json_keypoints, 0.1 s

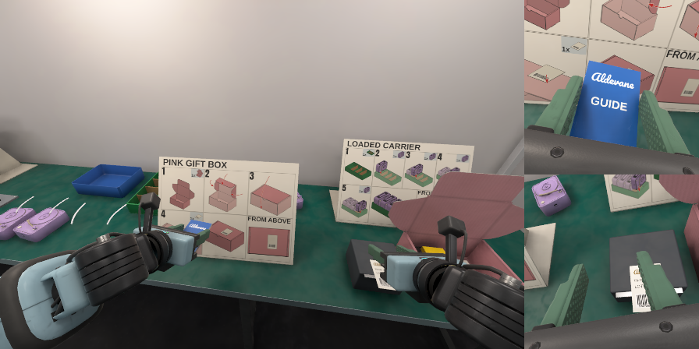R 516 -216 188, 82 9 -57, 10 -99 -1, 50. L 514 220 185, 82 -8 -57, -11 -99 -1, 57. Base. Camera 202 12 568, 83 11 -55, 13 -99 0
{"right": {"points": [418.3, -226.1, 256.2, 512.6, -180.9, 187.8, 519.7, -250.2, 187.4]}, "left": {"points": [416.1, 229.4, 252.9, 510.1, 181.2, 184.3, 518.3, 257.8, 184.9]}, "base": [0.0, 0.0, 0.000]}

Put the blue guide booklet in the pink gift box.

{"right": {"points": [418.7, -226.9, 256.1, 513.0, -181.7, 187.7, 520.1, -251.0, 187.2]}, "left": {"points": [416.3, 228.9, 253.0, 510.5, 182.7, 184.3, 518.3, 255.4, 184.9]}, "base": [-4.5, -32.1, 0.000]}
